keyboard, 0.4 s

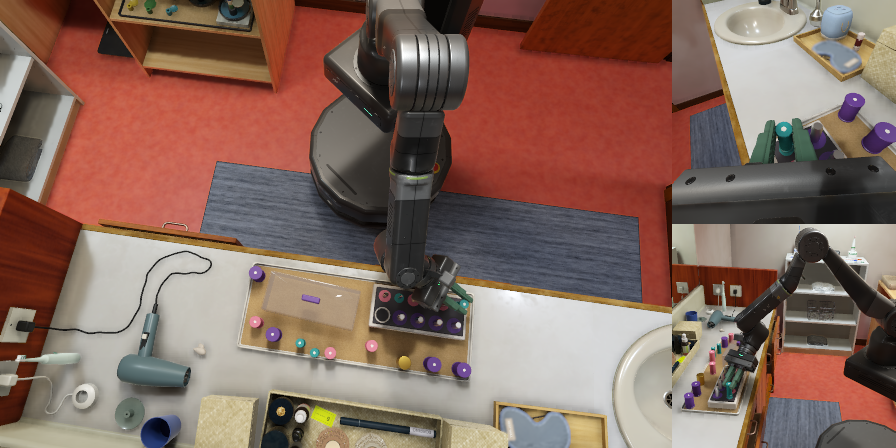R 279 975 92, 73 53 -43, -50 0 -87, 19. Camera 1073, 0 96 27, 100 0 0

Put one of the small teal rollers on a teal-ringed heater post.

> f8 z15
